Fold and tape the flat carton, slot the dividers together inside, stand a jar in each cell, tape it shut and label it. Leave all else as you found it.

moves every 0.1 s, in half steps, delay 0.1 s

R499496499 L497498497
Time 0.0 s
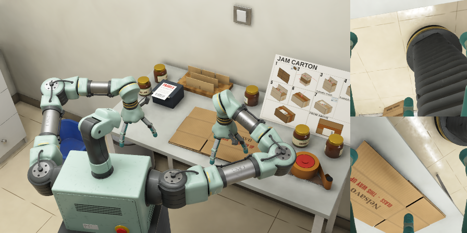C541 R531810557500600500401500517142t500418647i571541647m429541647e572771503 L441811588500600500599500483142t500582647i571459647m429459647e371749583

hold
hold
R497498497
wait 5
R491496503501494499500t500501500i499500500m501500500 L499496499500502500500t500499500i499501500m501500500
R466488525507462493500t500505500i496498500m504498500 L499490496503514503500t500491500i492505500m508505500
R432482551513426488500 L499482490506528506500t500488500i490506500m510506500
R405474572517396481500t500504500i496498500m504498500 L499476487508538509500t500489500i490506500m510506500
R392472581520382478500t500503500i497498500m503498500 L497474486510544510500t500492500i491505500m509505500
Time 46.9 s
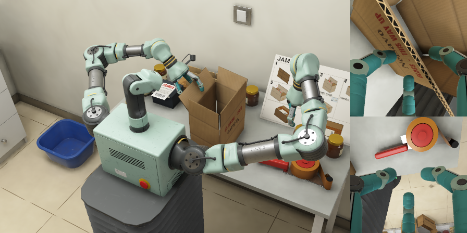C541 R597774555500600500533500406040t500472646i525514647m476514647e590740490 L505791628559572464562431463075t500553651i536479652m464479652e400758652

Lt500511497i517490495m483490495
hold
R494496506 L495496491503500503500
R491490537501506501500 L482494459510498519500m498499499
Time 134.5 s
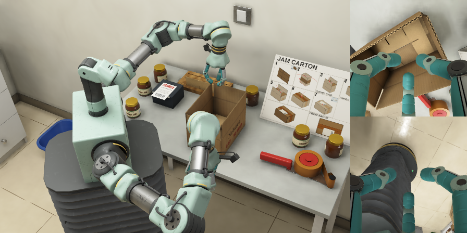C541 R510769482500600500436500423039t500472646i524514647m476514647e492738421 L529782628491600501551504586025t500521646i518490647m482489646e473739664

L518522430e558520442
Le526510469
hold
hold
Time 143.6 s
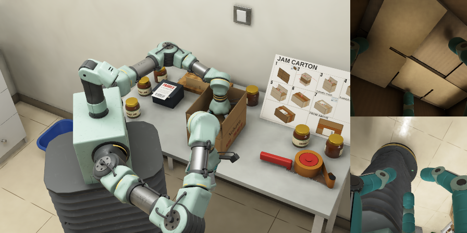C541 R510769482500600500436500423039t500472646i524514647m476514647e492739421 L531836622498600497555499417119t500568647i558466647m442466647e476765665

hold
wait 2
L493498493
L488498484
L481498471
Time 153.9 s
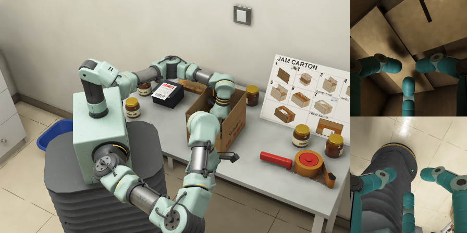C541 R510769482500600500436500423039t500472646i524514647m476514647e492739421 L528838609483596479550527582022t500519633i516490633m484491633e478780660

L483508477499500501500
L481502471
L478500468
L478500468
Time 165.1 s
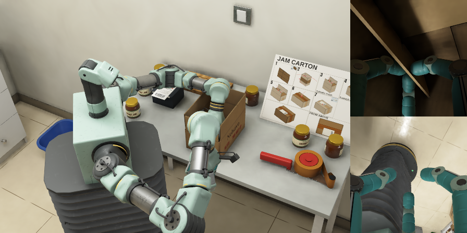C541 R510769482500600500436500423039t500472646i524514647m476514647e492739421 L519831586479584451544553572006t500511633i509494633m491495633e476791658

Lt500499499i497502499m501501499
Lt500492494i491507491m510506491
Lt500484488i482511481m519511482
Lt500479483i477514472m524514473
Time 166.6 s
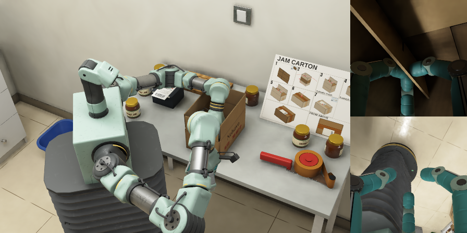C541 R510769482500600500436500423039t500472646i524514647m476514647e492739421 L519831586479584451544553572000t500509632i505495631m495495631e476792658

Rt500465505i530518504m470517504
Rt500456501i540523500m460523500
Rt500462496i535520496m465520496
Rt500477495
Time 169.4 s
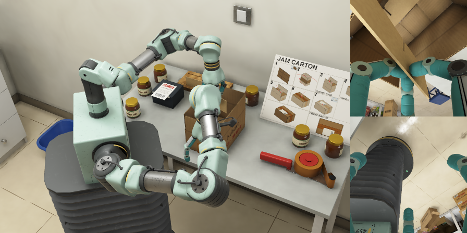C541 R513765512500600499475499403120t500429647i558534647m442533647e509732445 L526782605506599490574502568000t500510632i505495632m495495631e479746660

R510502652501436499500t500502500i501500500m500501500 L460480632
R514512650503436500500i503502499m497502499 L459490639
R517520647503438500500 L457492641
R518526646501438501500i505503499 L459492639
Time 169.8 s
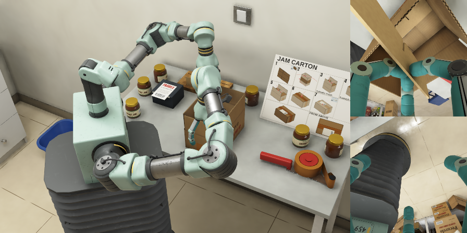C541 R515766536500600499509499400114t500433647i556532647m444532647e517729467 L520779625506599490574502568000t500510632i505495632m495495631e466744670

R518530643500438500500 L459492639
R518532643501436499500 L459492639
R518532643501436499500e499508640 L459492639
R520532645501436499500e491514638 L459492631
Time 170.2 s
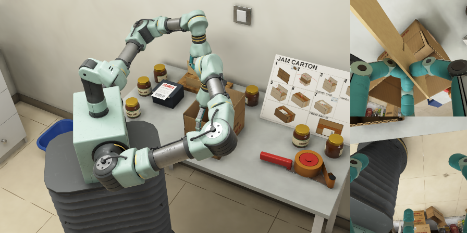C541 R518771559499600499542499409120t500432647i559534647m441534647e520728488 L514778647507599490574502568000t500510632i505495632m495495631e451744678

R520532645501438499500 L470492596
R520532645501436499500
R518532643503436500500 L491496520
R518532635503440500500 L497496503
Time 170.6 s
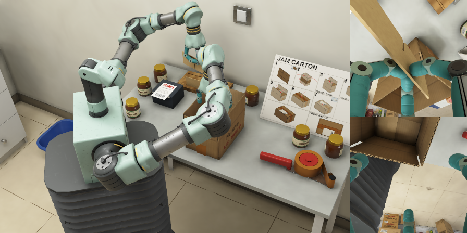C541 R521776582500600499570499428120t500432647i559534647m441534647e518729510 L510778662506599489574502568000t500510632i505495632m495495631e442744682

R514522598501456499500
R506512555
hold
hold
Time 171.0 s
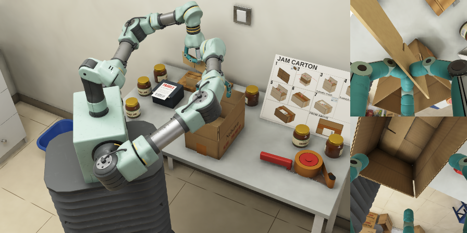C541 R524780597500600499584500446120t500432647i559534647m441534647e512730528 L510778662506599490574502568000t500510632i505495632m495495631e442744682

hold
hold
hold
hold
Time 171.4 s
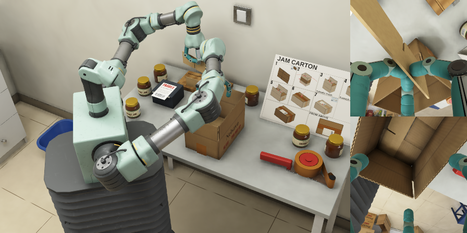C541 R524780597500600499585499447120t500432647i559534647m441534647e511730529 L510778662506599490574502568000t500510632i505495632m495495631e442744682

L497498497
hold
hold
L499496496
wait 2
R495536518
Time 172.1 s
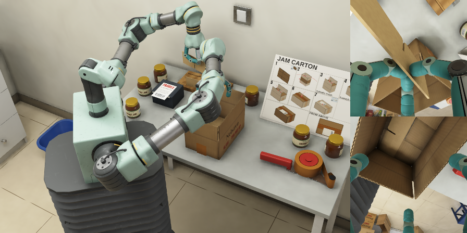C541 R524780597500600499585499447120t500432647i559534647m441534647e511730529 L510778662506599490574502568000t500510632i505495632m495495631e442744682

R492576535
R491614539
R491630531e509598533
R491638517
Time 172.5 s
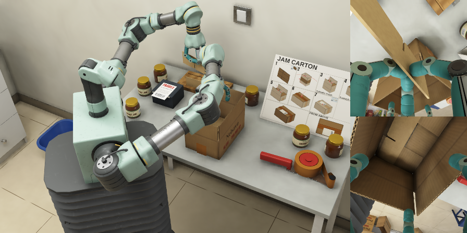C541 R523791602500600499585499447120t500432647i559534647m441534647e511736532 L510778662506599490574502568000t500510632i505495632m495495631e442744682

R491642505501500499500
R492642500
R493640498
R492630500
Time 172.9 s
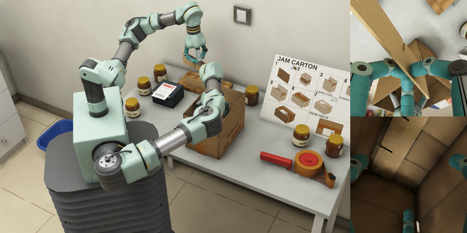C541 R522814604500600499585499447120t500432647i559534647m441534647e514752534 L510778662506599490574502568000t500510632i505495632m495495631e442744682

R493614501
R493594501
R494576500
R496554498
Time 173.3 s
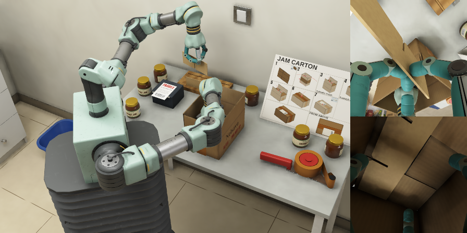C541 R522832604501600499585499447120t500432647i559534647m441534647e514764535 L510778662506599490574502568000t500510632i505495632m495495631e442744682

R497538497
R500520494
R506508492e499516501
R513500488
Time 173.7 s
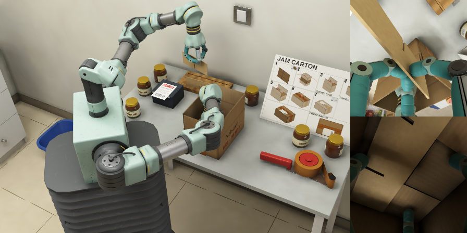C541 R521838604500600499585499447120t500432647i559534647m441534647e513769535 L510778662506599490574502568000t500510632i505495632m495495631e442744682

R520498483
R523498481
R526498481
R526498481t500502500
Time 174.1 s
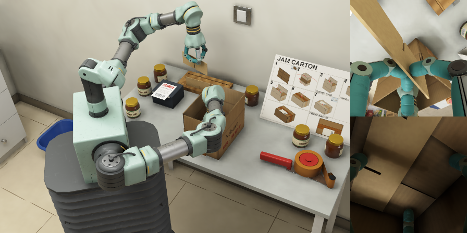C541 R524838602500600500585500447121t500431646i559534647m441534647e514770533 L510778662506599490574502568000t500510632i505495632m495495631e442744682

R526498481
R520498483
Rt500502500
hold
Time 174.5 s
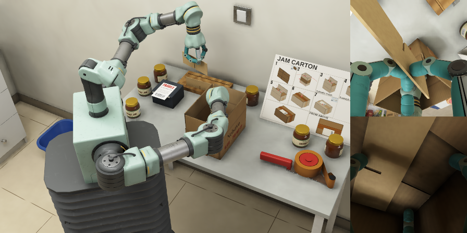C541 R529838600500600500585500447120t500431646i559534647m441534647e516770531 L510778662506599490574502568000t500510632i505495632m495495631e442744682

hold
R497498497
Rt500502501
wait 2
R497492503499500499500t500505500i493496500m507496500
R494486508499502496500t500506500i491495500m509495500
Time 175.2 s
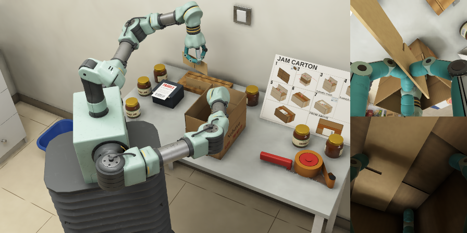C541 R529838600500600500585500447119t500432647i559534647m441534647e516770531 L510778662506599490574502568000t500510632i505495632m495495631e442744682

R493484515499502493500t500504501i496498501m504497501
R491486520499502493500t500516500i482490500m518489500
R490490521500500492500t500529498i466480495m534480495
R491492522500500492500t500497499i501500499m500500499
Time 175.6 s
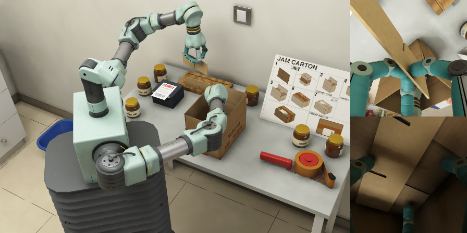C541 R528836602503600499584497446091t500444647i546527648m454526647e515768533 L510778662506599490574502568000t500510632i505495632m495495631e442744682

R491492522500500492500t500492500i507504500m493505500
R492492521500500492500t500486500i519511501m481512501
R491494522500500492500
R491498520500500492500
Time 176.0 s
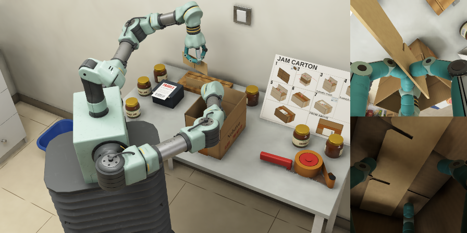C541 R527836606508600499584493446094t500442647i547527647m453527647e512767537 L510778662506599490574502568000t500510632i505495632m495495631e442744682

R493506513
R497514506t500504500i498499500m502498500
R503514497t500510500i490494500m510493500
R509508492t500522498i475485497m525485497
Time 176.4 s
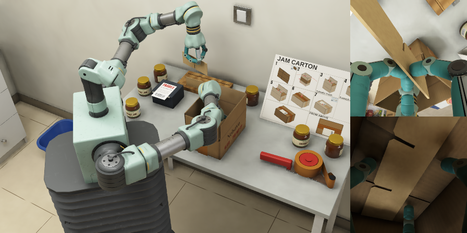C541 R527837609510599498584490446096t500444647i549528647m451528647e511768540 L510778662506599490574502568000t500510632i505495632m495495631e442744682

R514500486500500497500t500531494i462478489m538478489
R520496483499500496500t500494500i506504500m494504500
R523496481497500494500t500488500m484505500
R524496479496500493500t500487502i519511504m483506503
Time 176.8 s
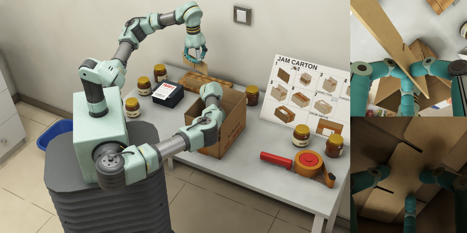C541 R529837607512599498584489446056t500460645i528516645m470519645e511768539 L510778662506599490574502568000t500510632i505495632m495495631e442744682

R523498481495500491500t500492501m495501500
R522500482495500491500t500496502i499499500m503498500
R523500481493502490500t500499501
R524502479493502490500t500503501
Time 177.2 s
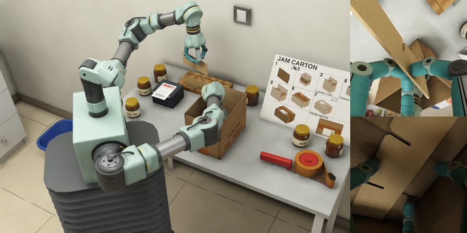C541 R532836605515599497583486447084t500446647i541524646m458524647e512767538 L510778662506599490574502568000t500510632i505495632m495495631e442744682

R522504482t500507501
Rt500508500
Rt500510500
Rt500510500
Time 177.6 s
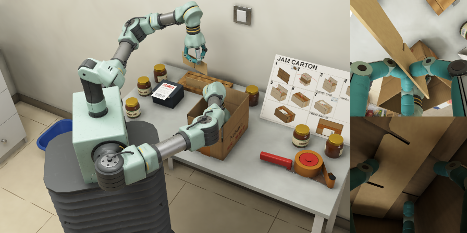C541 R535836603517598495583483446082t500447647i541523647m459524647e512766537 L510778662506599490574502568000t500510632i505495632m495495631e442744682

Rt500509500
Rt500508500
Rt500507500
hold
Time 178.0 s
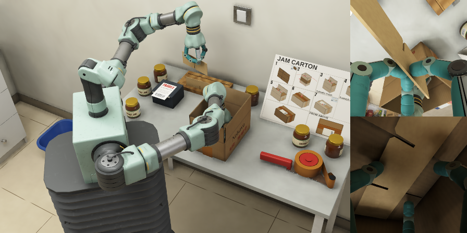C541 R535836603517598495583483446078t500454647i541523647m459524647e512766537 L510778662506599490574502568000t500510632i505495632m495495631e442744682

hold
hold
R499496499499500499500t500503500
R496492501501498501500i496498498m504498499
R493492504503498503500t500501500m504497498
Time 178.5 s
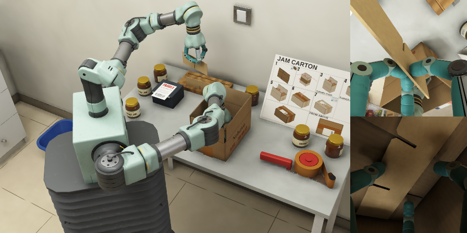C541 R535836603517598495582483446076t500456647i541523647m459524647e512766537 L510778662506599490574502568000t500510632i505495632m495495631e442744682

R487492507504498504500t500499500i496498497m504497498
R486496508504500504500t500503498i495497499m504498500
R483498508503500506500t500513496i485491496m514492498
R484500510504500507500t500503499i496497499m505497499
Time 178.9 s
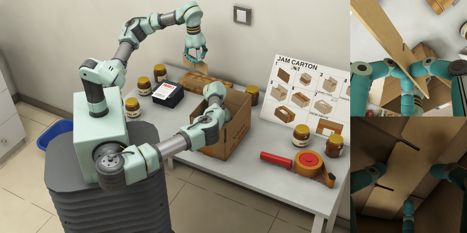C541 R534836604515599497583486447066t500458646i535520644m464521645e512766537 L510778662506599490574502568000t500510632i505495632m495495631e442744682

R486502508t500509498i488493495m514492494
R489508505504500504500t500497500i503502500m497501500
R492514500t500506497i494497497m505497498
R494512497t500493499i510506502m490506501
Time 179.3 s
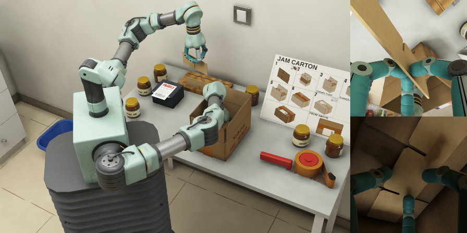C541 R532837606512599498584489446048t500465644i526515641m473515642e512767538 L510778662506599490574502568000t500510632i505495632m495495631e442744682

R499508496
R503502494
R510498490
R514496486499500499500
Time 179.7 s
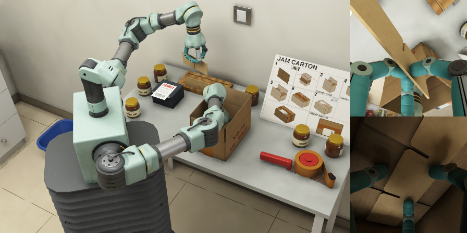C541 R532838606512599499584490446064t500459643i534520643m466520643e512768538 L510778662506599490574502568000t500510632i505495632m495495631e442744682

R519494485496500496500
R520494483496500493500
R522494482495500491500
R522494482495500491500
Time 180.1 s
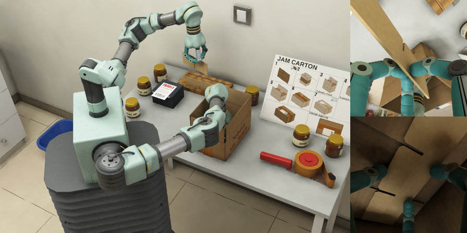C541 R535838604514599497583487447065t500459643i535520643m465520643e512768538 L510778662506599490574502568000t500510632i505495632m495495631e442744682

R522492482495500491500e497502500
R522492482495500489500
R522492482496500490500
R514496486496500493500
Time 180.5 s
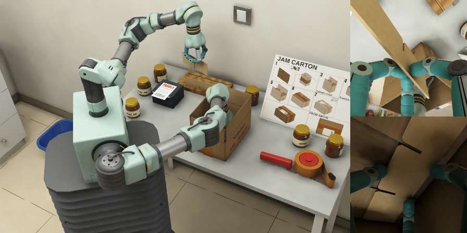C541 R539837602519598494583481447065t500459643i535520643m465520643e512767537 L510778662506599490574502568000t500510632i505495632m495495631e442744682

R507496490
hold
hold
hold
R503496494499500496500
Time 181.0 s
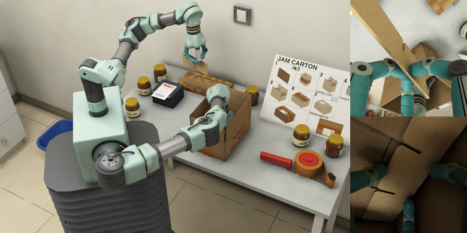C541 R541837600521598493582478447065t500459643i535520643m465520643e513767537 L510778662506599490574502568000t500510632i505495632m495495631e442744682

R507494490497502494500
R504490490496502493500
R500486492
R494482494497500494500
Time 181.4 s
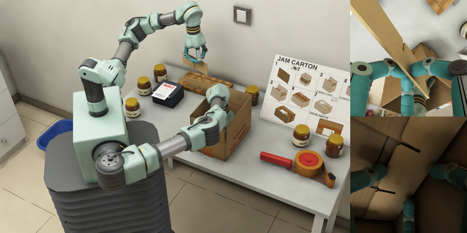C541 R542837600523597491581476447065t500459643i535520643m465520643e513766537 L510778662506599490574502568000t500510632i505495632m495495631e442744682

R493482496497500494500t500503497i497498495m503498495
R490486496497502494500t500508494i490494490m510494490
R489494497t500513490i490494490
R489498500499504496500i491495494m509495494
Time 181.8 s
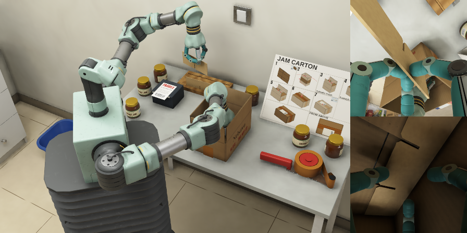C541 R541834599526596489580472447052t500464639i529517636m471517636e513764537 L510778662506599490574502568000t500510632i505495632m495495631e442744682

R489502500i492495498m508495498
R489502500500504497500i495497500m505497500
R489502500500504497500t500502500i495497500m505497500
R489502500500506497500t500505500i495498500m504498500
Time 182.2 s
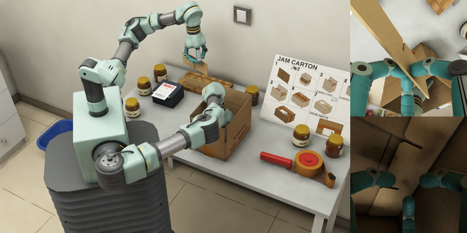C541 R540835600527596488579471446034t500473633i521512633m479512633e512764538 L510778662506599490574502568000t500510632i505495632m495495631e442744682

R489502500499506496500t500507500
R489504500t500505500
R489504500500504497500t500504500i499499500
R489504500502504496500t500501499i497498498m504498498
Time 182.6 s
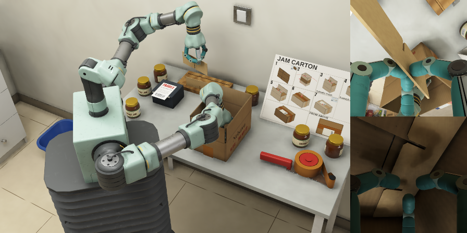C541 R539836600529595487577469444024t500479633i516510633m483510633e511764539 L510778662506599490574502568000t500510632i505495632m495495631e442744682

R489502500502506496500t500505496i491495494m509494494
R489502500t500501500i501500500m500499500
R489502500499506496500m498501502
R490502498
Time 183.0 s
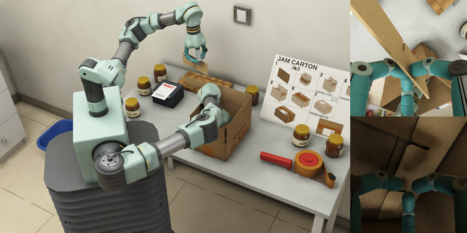C541 R537837600530594487575468442015t500482631i513507630m487507630e511765539 L510778662506599490574502568000t500510632i505495632m495495631e442744682

R490504498499504496500
R493508498m499501500
R493512498501502499500
R496516498
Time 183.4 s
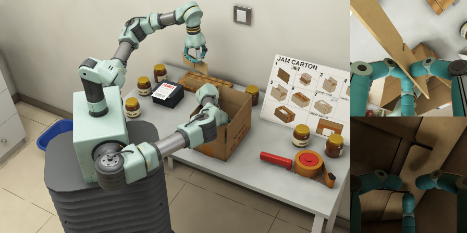C541 R536838600532594486573466440021t500481633i517509632m484509633e510765540 L510778662506599490574502568000t500510632i505495632m495495631e442744682

R496516498
hold
hold
R497500497
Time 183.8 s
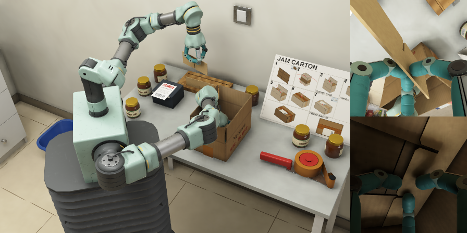C541 R536841601531594486573467440022t500481633i517509632m484509632e510767540 L510778662506599490574502568000t500510632i505495632m495495631e442744682

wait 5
R499498496
hold
hold
R500498494
R504498493
R507498490
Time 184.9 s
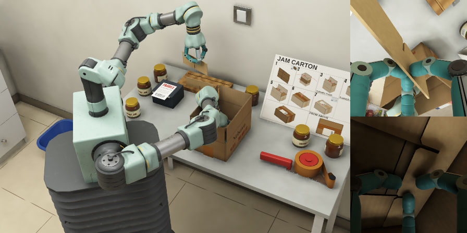C541 R536841600531594486573467440022t500481633i517509632m484509632e510768540 L510778662506599490574502568000t500510632i505495632m495495631e442744682

R509498492
hold
hold
R502494496
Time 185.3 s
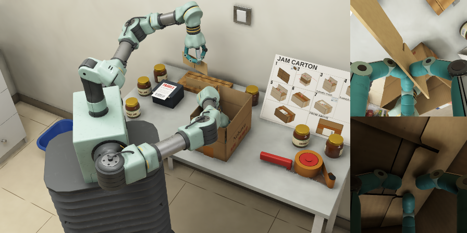C541 R537841600531594486573467440022t500481633i517509632m484509632e511768540 L510778662506599490574502568000t500510632i505495632m495495631e442744682

R500490494
R500484494499500499500
R500482494
R502480496497500497500
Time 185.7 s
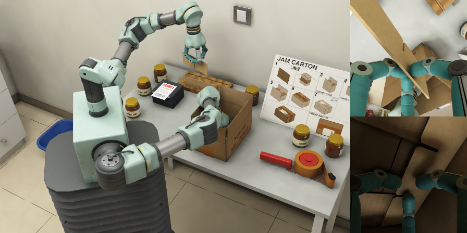C541 R537840599532594486573467440022t500481633i517509632m484509632e511767539 L510778662506599490574502568000t500510632i505495632m495495631e442744682

R502482496
R502482496497500494500
R502484496
R503484494497500494500
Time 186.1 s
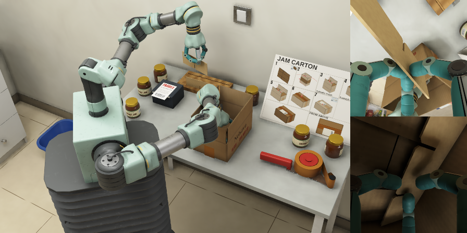C541 R538837599533593485572464440022t500481633i517509632m484509632e511765540 L510778662506599490574502568000t500510632i505495632m495495631e442744682

R503482494497500494500
R504482493496502493500
R503482494496502493500
R504484493496500493500
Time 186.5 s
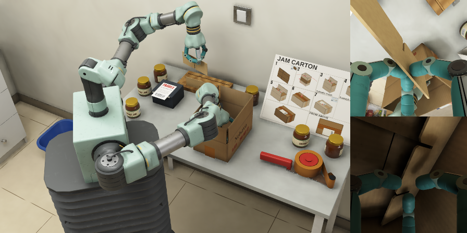C541 R539835599536592483571461441022t500481633i517509632m484509632e511763540 L510778662506599490574502568000t500510632i505495632m495495631e442744682

R504484493496500493500
R504484493496500493500
R504484493496500493500
R504484493496500493500
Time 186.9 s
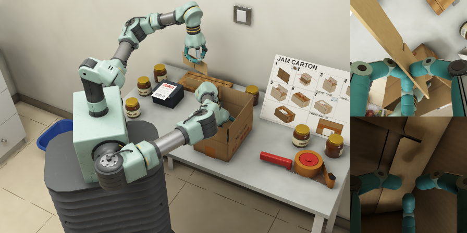C541 R540833598539590481569457442022t500481633i517509632m484509632e510761541 L510778662506599490574502568000t500510632i505495632m495495631e442744682

R506486492496500493500
R506486492496500493500
R506486492496502493500
R506486492
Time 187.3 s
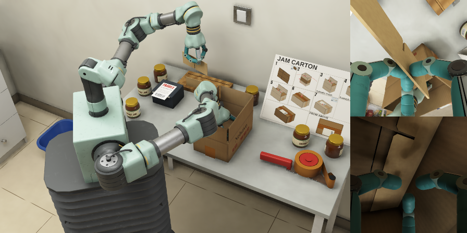C541 R541831597543588479567453443022t500481633i517509632m484509632e510760542 L510778662506599490574502568000t500510632i505495632m495495631e442744682

R506486492496502496500
R507486490496500496500
R507488490
R504490493499500496500
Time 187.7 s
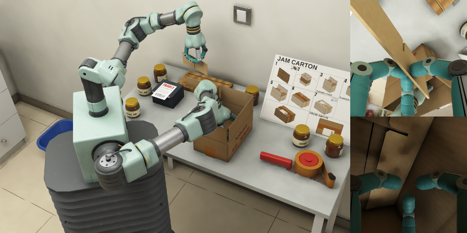C541 R543829596545586476566450443022t500481633i517509632m484509632e509758542 L510778662506599490574502568000t500510632i505495632m495495631e442744682

hold
hold
hold
R497498497500498503500t500496500i503502500m496502500
R497498497501496504500t500488500i511506500m489506500
